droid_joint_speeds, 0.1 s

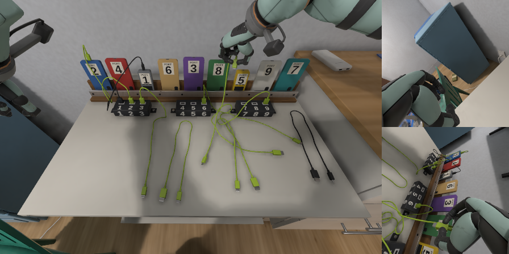R joints 117 61 -76 91 -112 76 151, 642 -120 213, 27 -28 -92, 52 85 -11, 3, tips 14 28 90, 16 48 92, 6 38 53. L joints 156 84 -122 122 -133 140 -91, 445 325 213, 0 -1 -100, 0 -100 1, 15, tips 14 -20 90, 14 -59 92, 5 -37 62. Torso joints 118. Base. Head 0 33. Camera 241 0 432, 63 0 -77, 0 -100 0

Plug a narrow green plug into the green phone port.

[-0.19, -0.11, 0.21, 0.00, -0.21, -0.52, 0.33, 0.99, 0.000, 0.000, 0.000, 0.000, 0.000, 0.000, 0.000, 0.000, 0.000, 0.00, 0.00, 0.00, 0.00, 0.00, 0.00, 0.00, 0.82, 0.000, 0.000, 0.000, 0.000, 0.000, 0.000, 0.000, 0.000, 0.000, 0.000, 0.000, 0.000, 0.00, 0.00, 0.00]
